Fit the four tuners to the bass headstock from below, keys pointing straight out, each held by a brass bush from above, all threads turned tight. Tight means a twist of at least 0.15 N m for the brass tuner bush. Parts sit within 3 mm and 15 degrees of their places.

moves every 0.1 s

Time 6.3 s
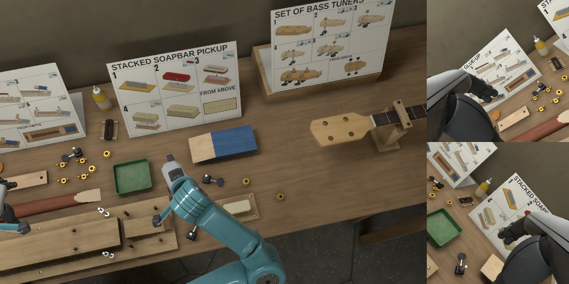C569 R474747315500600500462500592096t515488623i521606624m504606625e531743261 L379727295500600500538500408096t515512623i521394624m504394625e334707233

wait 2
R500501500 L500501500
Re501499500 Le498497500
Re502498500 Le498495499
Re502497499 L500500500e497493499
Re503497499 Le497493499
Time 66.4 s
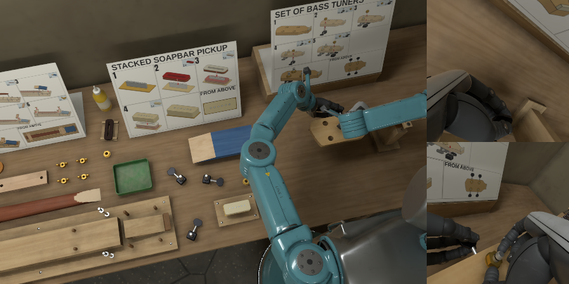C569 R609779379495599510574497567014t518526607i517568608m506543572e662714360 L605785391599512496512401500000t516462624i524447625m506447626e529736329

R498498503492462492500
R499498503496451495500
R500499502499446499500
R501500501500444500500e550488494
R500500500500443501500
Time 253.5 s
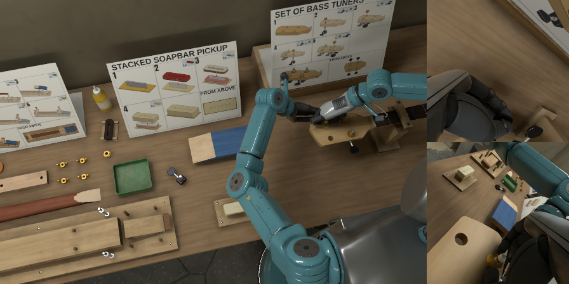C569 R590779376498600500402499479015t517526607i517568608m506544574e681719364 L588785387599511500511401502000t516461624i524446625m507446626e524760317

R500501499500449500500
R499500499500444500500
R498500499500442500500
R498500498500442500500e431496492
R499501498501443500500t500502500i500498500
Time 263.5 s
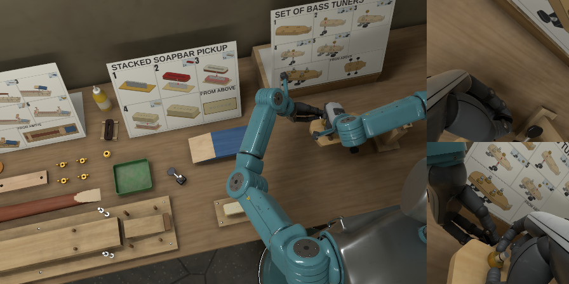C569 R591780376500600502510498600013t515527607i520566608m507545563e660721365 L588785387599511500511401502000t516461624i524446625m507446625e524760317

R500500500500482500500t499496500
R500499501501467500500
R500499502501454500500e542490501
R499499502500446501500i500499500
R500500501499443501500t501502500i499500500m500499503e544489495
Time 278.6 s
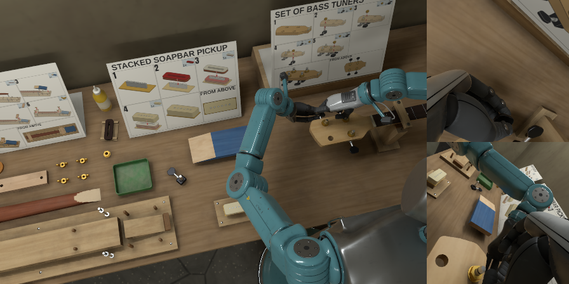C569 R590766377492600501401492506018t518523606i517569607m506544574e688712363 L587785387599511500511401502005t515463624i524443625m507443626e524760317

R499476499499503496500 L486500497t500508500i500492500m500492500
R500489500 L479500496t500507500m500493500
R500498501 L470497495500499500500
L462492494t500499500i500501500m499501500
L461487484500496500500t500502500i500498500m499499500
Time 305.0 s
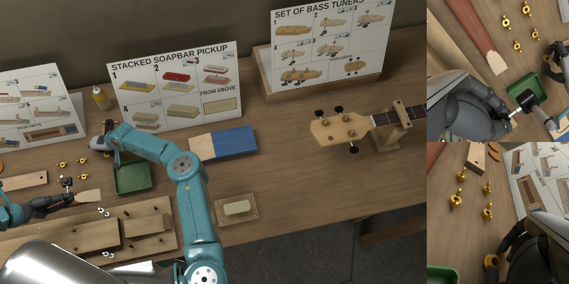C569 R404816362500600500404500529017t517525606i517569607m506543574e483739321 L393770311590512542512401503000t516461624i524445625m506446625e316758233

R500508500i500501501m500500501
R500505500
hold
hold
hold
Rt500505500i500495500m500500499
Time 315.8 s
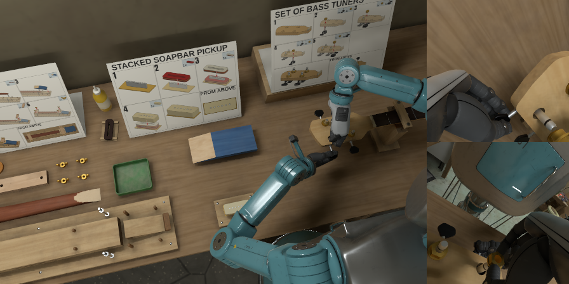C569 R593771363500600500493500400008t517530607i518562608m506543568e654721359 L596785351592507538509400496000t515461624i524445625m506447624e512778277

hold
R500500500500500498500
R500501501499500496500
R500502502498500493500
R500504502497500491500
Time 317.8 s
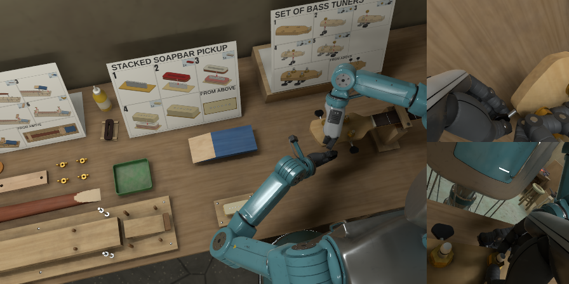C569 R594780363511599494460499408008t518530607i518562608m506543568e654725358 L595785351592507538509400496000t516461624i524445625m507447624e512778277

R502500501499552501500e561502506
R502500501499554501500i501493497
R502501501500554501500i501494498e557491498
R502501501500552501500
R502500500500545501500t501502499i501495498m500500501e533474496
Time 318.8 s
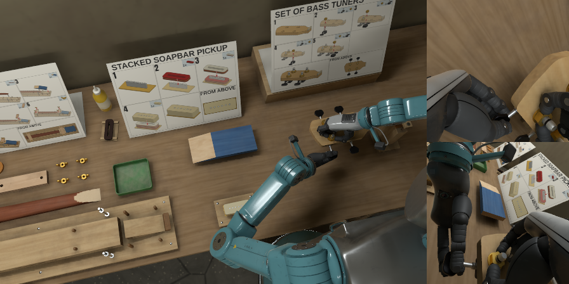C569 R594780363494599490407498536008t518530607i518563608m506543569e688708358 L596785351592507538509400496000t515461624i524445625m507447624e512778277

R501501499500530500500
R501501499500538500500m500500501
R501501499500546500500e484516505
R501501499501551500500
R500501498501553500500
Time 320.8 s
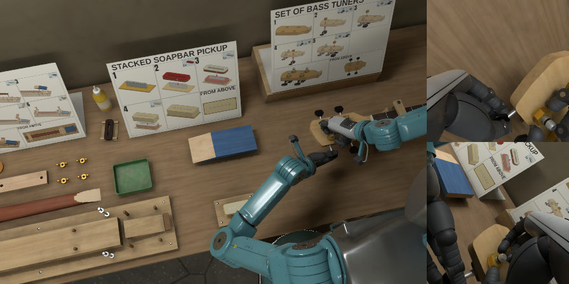C569 R594779363500600502425499566014t517526606i517568608m506543574e681712360 L596785351592507538509400496000t515461624i524445626m506447625e512778277

R499499500499454501500e521483495
R499499500499464501500e508477496
R499499501500470501500
R499499501500472501500
R500501501500471500500e502509501
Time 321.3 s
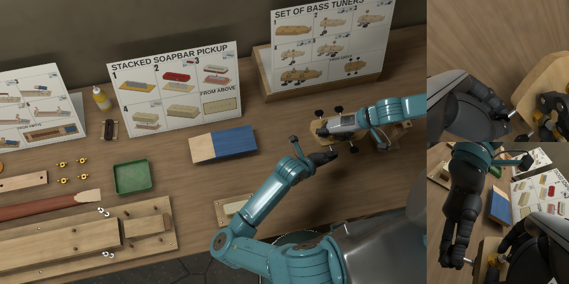C569 R594779363499600501400499510014t517526606i517568608m506543574e685703358 L596785351592507538509400496000t515461624i524445626m506447625e512777276

R499499502500470500500e505533503
R499500500499469501500e503546503
R500500499500468501500e495545502
R500500499500461500500
R499501499500452500500
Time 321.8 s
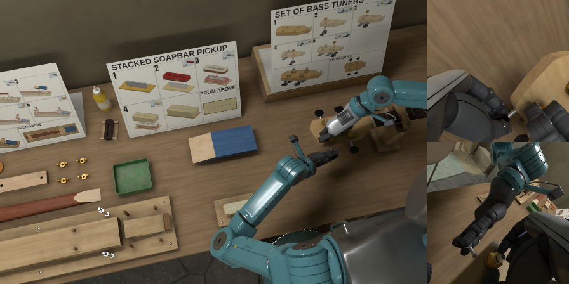C569 R594779363499600499414498449014t517526606i517568608m506543574e683722359 L596785351592507538509400496000t515461624i524445626m506447625e512778277

R498500499500445500500
R498500499501442500500t500501500i500498499
R499501498501446500500t501505500i501495499e443499497
R500503498501454500500i501495500
R500502500501471499500t500504500i500495500
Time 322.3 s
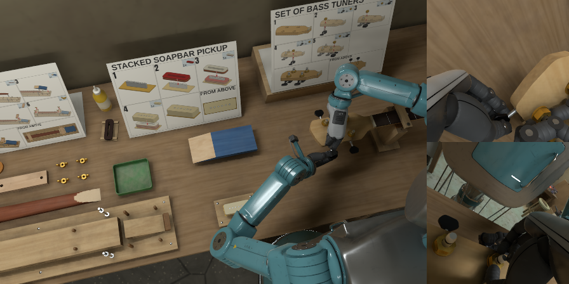C569 R593779362499600497489497401009t518530606i518564608m506543574e657726358 L596785351592507538509400496000t515461624i524445626m506446625e512778277

Rt499499500i500495500
R500501501501507499500t499497500i500495500
R501501501501521499500t500501499i501497499
R501500502501537499500t501506498i501495497m500500497e539499506
R501501503501551499500i501495496
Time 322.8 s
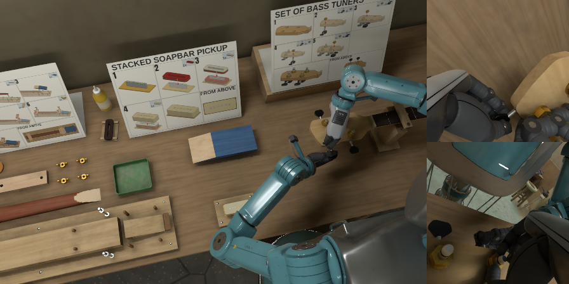C569 R593780363500600499456499410007t518530606i518561608m506543573e662726359 L595785351592507538509400496000t515461624i524445626m506447625e512778277

R501501503500558500500t501508498i501491496m500500497e559495501
R502500502500559501500m500500497 Lt500487496i498510496m500504498
R501500501500552501500t500508497i502490495m500500497e544481496
R501501501500543501500t500509496i502489495m500500497
R501501501500537500500t500510496i502488494m500500497e515475498
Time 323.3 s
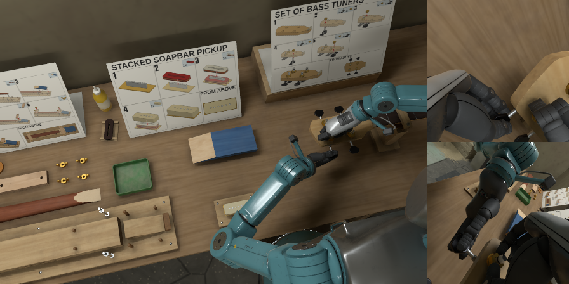C569 R594779363499600500402499481006t518531606i518561608m506543568e685719359 L596785351592507538509400496000t516461624i525445626m506447625e512778277

R501501501500535500500
R502501500499533501500t501510495i503487493m500501498e503476498
R502502500499532501500
R501502499500532500500t501512494i503486492m500501498
R501502499500537500500
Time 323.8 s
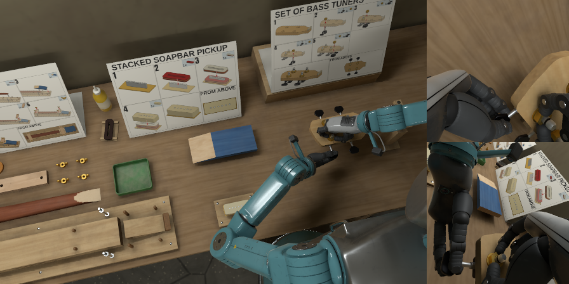C569 R594779364499600501408499540006t518532606i520561609m506544565e687711358 L596785351592507538509400496000t516461624i525445626m506446625e512778276

R501502499500546500500t500512494i501485491
R501502499500553500500e471514506
R500502499500558500500t500513493i501484490m500500499
R500501499500557499500
R501501499501550499500t501514493i502483490m500500498e452512500
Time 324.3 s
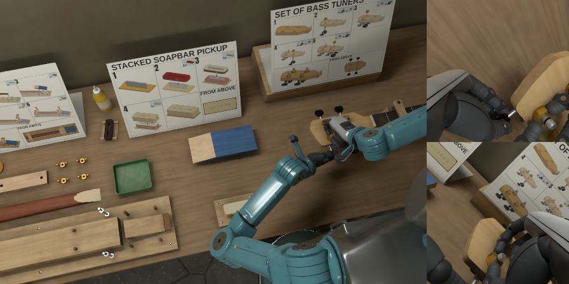C569 R594779363499600501480499598006t518532606i522561609m506545564e671718360 L596785351592507538509400496000t516461624i525445626m506446625e512778277

R501501499501538499500t500509496i499487493m500500499
R501500499500521499500t500502499i499497499m500500501
Rt501499500i502500500
Rt500498500i501502500m500500501
R500500499500500499500t500497501i501503500
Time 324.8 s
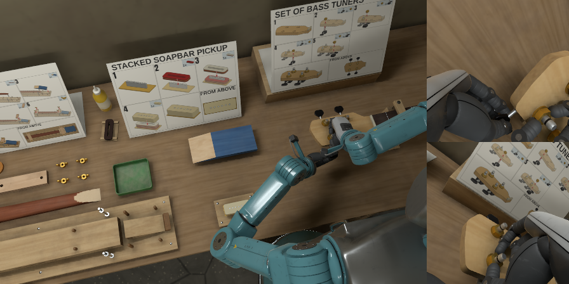C569 R595779363499600502507498600008t518530606i519563609m506545564e662721360 L596785351592507538509400496000t516461624i525445626m506446625e512778277

Rt500497501i501503499
Rt499495499i500505499m500499502
Rt500497499i499504499m500499505
Rt499498499i498503499m500500506
Rm500500506
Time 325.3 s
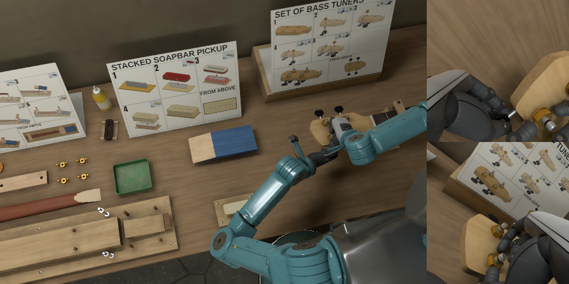C569 R595779363500600502507498600015t517526606i519568608m506544570e661721360 L596785351592507538509400496000t515461624i525445626m506446625e512778277

R499501500m500500505
Ri499500500
Rm500500502
hold
R501500500500499500500
R501499500500488500500
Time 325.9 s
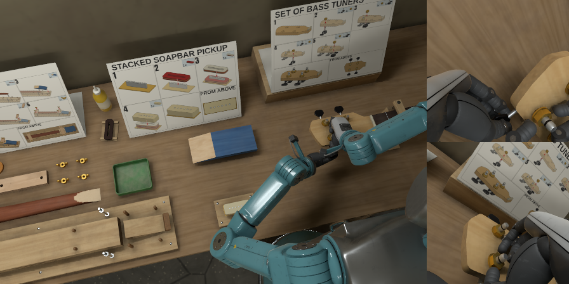C569 R594779363500600502506498600015t517526606i517568607m506544574e661721360 L596785351592507538509400496000t515461624i525445626m506446625e512778277

R500499500500472500500
R500499501500456500500e542486502
R500499501500446501500
R499500502499443500500
R500500501499444500500e539486494
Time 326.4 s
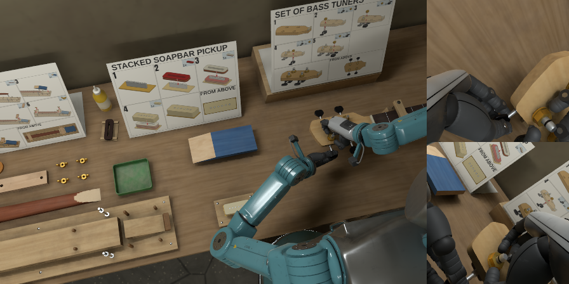C569 R594779363500600501434499575015t517526606i517568607m506544574e681716360 L596785351592507538509400496000t515461624i525445626m506446625e512778277

R499499501500450501500e523478495 Lt501487495i497510495
R499498501500460502500
R499498501499467501500
R499499501499470501500
R499500501500470501500
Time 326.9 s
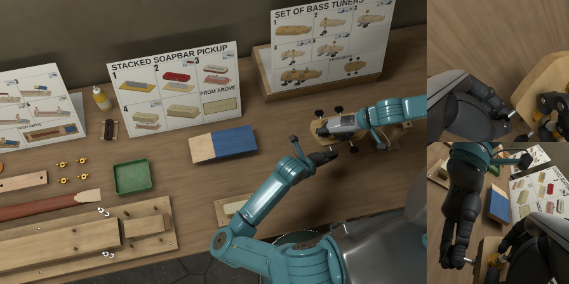C569 R594779363499600500401499512015t517526606i517568607m506544574e687708358 L596785351592507538509400496000t516461624i525445625m506446625e512778277

R499500501500469500500e499526502
R499500500500467500500e496540502
R499500499500466501500e490544501
R499500499500458500500
R499501499500447500500
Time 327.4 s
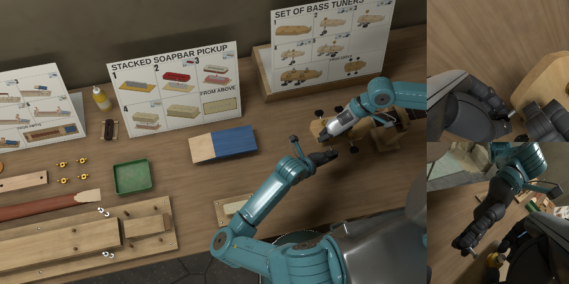C569 R594779363499600499413499451015t517526606i517568607m506544574e681724359 L596785351592507538509400496000t516461624i525446625m506446625e512778277

R498500499500441500500
R499500499500441500500t500502500i500498500
R499501498501447500500t500505500i500495500
R500503499501455500500
R500502500501473499500i501495500
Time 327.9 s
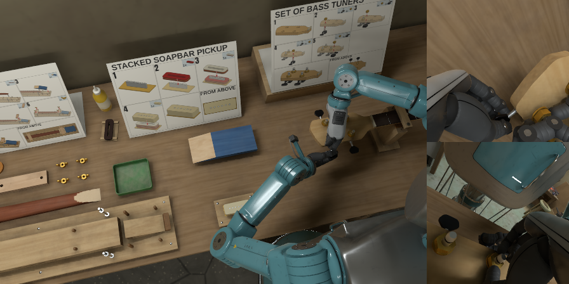C569 R593780362499600497492497400010t517529606i518564608m506544574e654728358 L596785351592507538509400496000t516461624i525445625m506446625e512778277

R500501500501493499500t500497500i500495500
R500501501502511499500i501495500e510497503
R500501502501523499500i501495500
R500501502501536499500i501495500
R501501502501547499500t500504499i500496498e550502505
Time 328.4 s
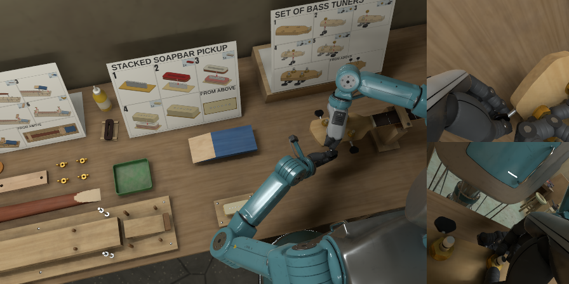C569 R593780362500600498470498405010t517526606i519559608m506544574e660728359 L595785351592507538509400496000t516461624i525445625m506446625e512778277

R502501504500553500500t501511497i501491495m500500497
R502501504500554500500t502516494i503487491
R502501503500551500500i503485491m500500497e545490497
R502502502500548500500t501515493i504483490m500500497
R502502501500545501500m500500497
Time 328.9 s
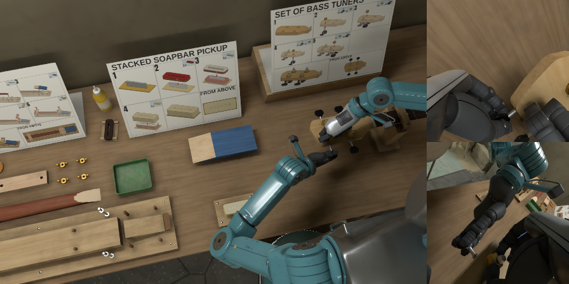C569 R593779364499600500406499467006t519531606i519560608m507544570e684724359 L596785351592507538509400496000t516461624i525445625m506446625e512778277

R502502500500542501500m500500497
R502503499500540500500e513495497
R502503499500540500500m500500497
R502503499500541500500
R501503499500543500500
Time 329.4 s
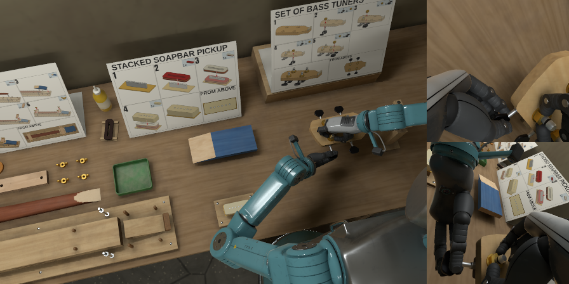C569 R594779363499600500408499539006t518531606i518561609m507544566e689722358 L596785351592507538509400496000t516461624i525445625m506446625e512778276

R501503500500548500500t500513493m500500497
R501503499501552500500e466513505
R501503499501554500500
R501503499501551500500m500501499
R501503498501546499500e455507500
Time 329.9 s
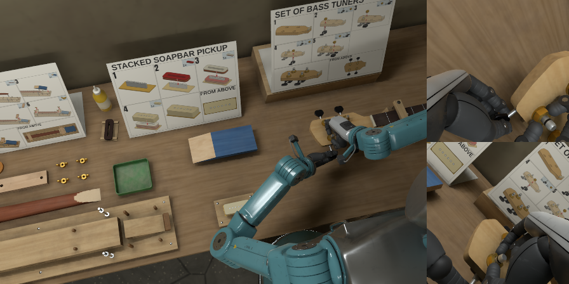C569 R594779363499600501474499597006t518531606i518561609m507544563e672729359 L596785351592507538509400496000t516461624i525445625m506446625e512778277

R501502498501535499500t499508496i502489494e463496500
R501501499501519499500t500501499i500498499m500499500
Rt500499500i500501500
Rt500498500i500501500
R500501500500500500500t500497501i500502500
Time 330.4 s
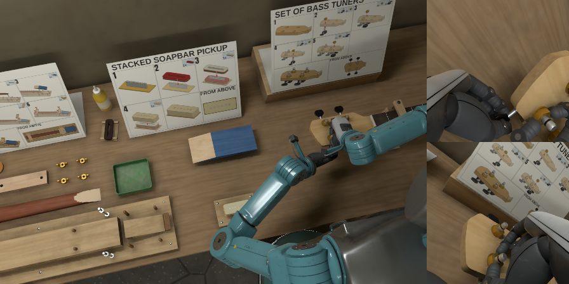C569 R595779363500600502507498600007t518531606i518562609m507544563e662728359 L596785351592507538509400496000t516461624i525445625m506446625e512778277

Rt500496501i500502500
Rt499495500i499507499m500500504
Rt499498500m500500506
Ri499504499m500499507
R500500500500499500500i500500499m500500506
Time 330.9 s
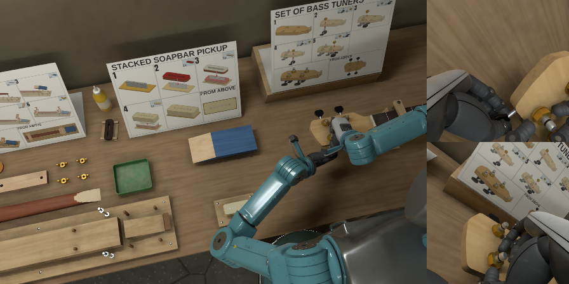C569 R595780363500600502507498600015t517526607i517569608m507543568e662728359 L596785351592507538509400496000t516461624i525445625m506446625e512778277

R500499500500488500500m500500505
R500498501500473500500i500499500m500501504e525489503
R500499501500460500500
R500499501500452501500e546487499
R499501501500447500500
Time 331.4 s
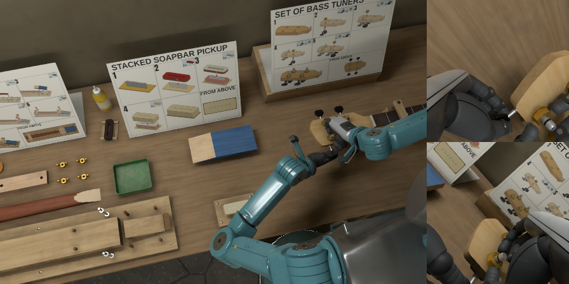C569 R595779363500600502455498589014t517526607i517568608m507544574e677724360 L596785351592507538509400496000t516461624i525445625m506446625e512778277

R499500501500446500500
R499500500499451501500e529487495
R499499500499457501500e517480497
R499499501499460501500
R499499501499463501500
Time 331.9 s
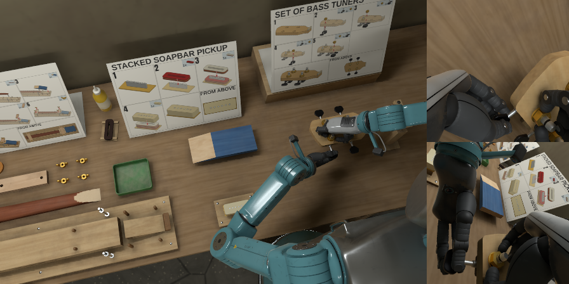C569 R594779363499600501403499524014t517526607i517568608m507544574e689716358 L596785351592507538509400496000t516461624i524445625m506446625e512777276

R499499502500465501500
R498500501500463501500e492518502
R498500500500458500500e484533502
R499500499500453500500
R499500498500450501500
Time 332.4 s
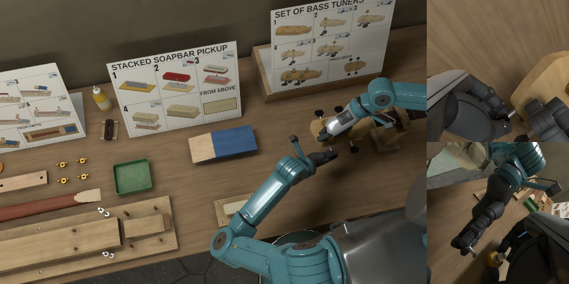C569 R594779364499600499411499454014t517526607i517568608m507544574e682725359 L596785351592507538509400496000t516461624i524445625m506446625e512778277

R499500498500448500500
R499500498500447500500e447502501
R499500499500447500500t500502500i500498500
R499501499501452499500t501504500i501495500
R500502499501460499500e458494492
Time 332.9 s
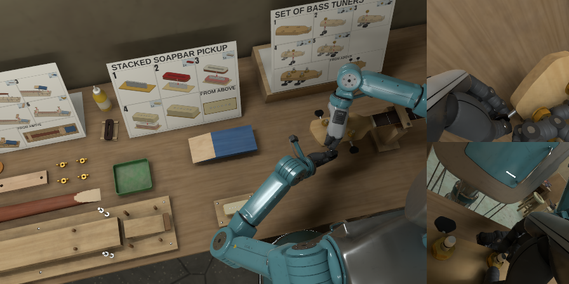C569 R593779363499600497484497401012t517528607i517566608m507544574e656727358 L596785351592507538509400496000t516461624i524445625m506446625e512778277

R501502500501477499500t500503500i500495500
R500502501501494499500t499498500i500495500
R500502501502510499500i500495500
R500502501501523499500t499500499i501498499
R501502502501537499500t500508496i501494496m500500498e539503507
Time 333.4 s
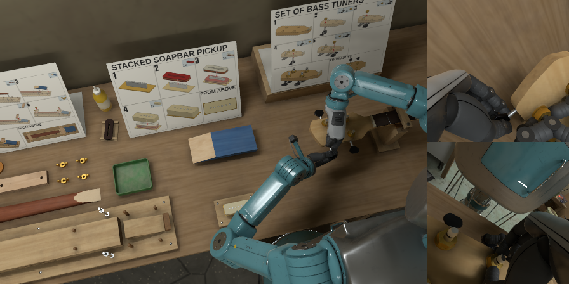C569 R593780362499600498488497401009t518528607i518560608m507544574e655727358 L595785351592507538509400496000t516461624i525445625m506446625e512778277

R501502502501548499500t501515493i502490493m500500497
R501501502500553499500t502515493i502487493e556500502
R502501502500554500500t502515493i503485493m500500497
R502501501500552500500m500500497
R502501501500550500500i503485492m500500497e539485496
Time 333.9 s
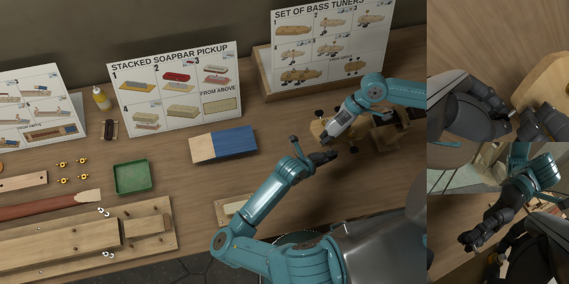C569 R593780363499600499414499448006t519531606i520561608m507544570e680726359 L596785351592507538509400496000t516461624i525445625m506446625e512778277

R502502500500546500500m500500497
R502502499500541501500
R502502498500538501500i500485491m500500497e513495497
R502502498500539500500e508511497
R502502498500542500500m500500497
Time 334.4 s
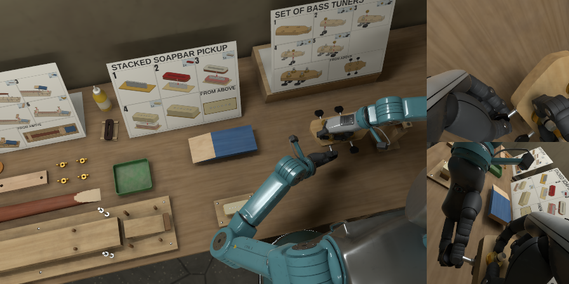C569 R594780364499600500402499522006t519532606i523561608m507544565e690721358 L596785351592507538509400496000t516461624i525445625m506446625e512778276

R501502498500546500500
R500502498501550500500
R500502498501553500500t502514493m500501499
R500502498501554501500
R500502498501552500500e452513502
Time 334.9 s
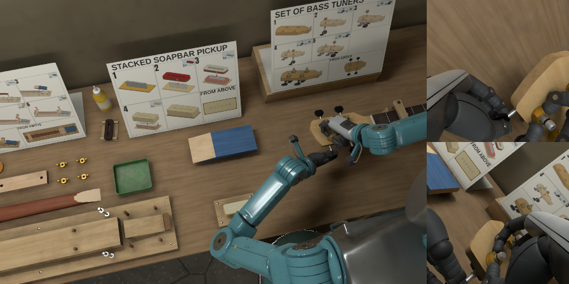C569 R595780363499600501457499590006t519532606i524561608m507545563e677730359 L596785351592507538509400496000t516461624i525445625m506446625e512778277

R500502498501546500500e453505500
R499502499501535499500t502509496i497488493e463496500
R499501500501519500500t500502499i499498499e479491500
R499500500501507500500t500499500i501501500
R500500500t500498500i502501500
